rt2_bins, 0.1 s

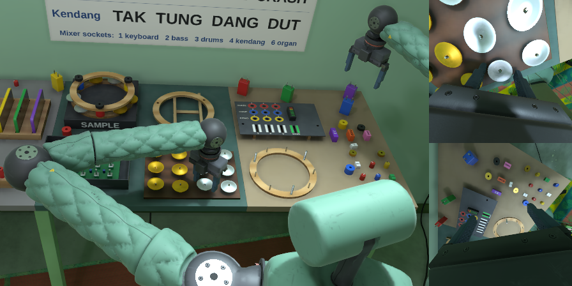R 922 -172 282, 0 0 -100, -68 -73 0, 110. L 575 296 33, 0 0 -100, -49 -87 0, 60. Base. Camera -487 271 1166, 74 1 -67, 10 -99 10

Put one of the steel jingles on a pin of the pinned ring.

0 128 128 128 128 128 128 0 128 128 128 128 129 127 152 128 128 128
